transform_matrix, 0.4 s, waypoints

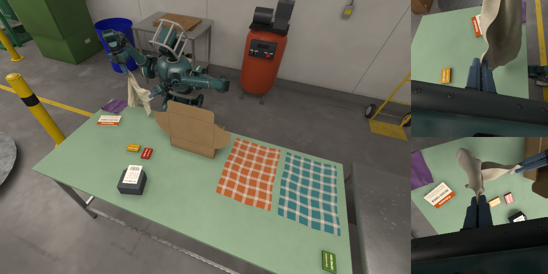R 442 -96 1205, 1 18 -98, 1 98 18, 2. L 442 53 1077, 26 -75 -61, -91 3 -42, 2. Base. Camera 1314 737 1857, -64 -23 -74, -36 93 2
right matrix: -1.000 0.010 0.013 0.442 0.013 0.983 0.184 -0.096 -0.011 0.184 -0.983 1.205; gripper: 0.002
left matrix: -0.333 -0.908 0.255 0.442 -0.659 0.030 -0.751 0.053 0.674 -0.418 -0.609 1.077; gripper: 0.002
base: 0.000 0.000 0.000

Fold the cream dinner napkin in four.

right matrix: -0.994 0.108 0.014 0.445 0.108 0.979 0.174 -0.099 0.005 0.174 -0.985 1.201; gripper: 0.000
left matrix: -0.297 -0.923 0.245 0.444 -0.693 0.031 -0.720 0.057 0.657 -0.384 -0.649 1.081; gripper: 0.000
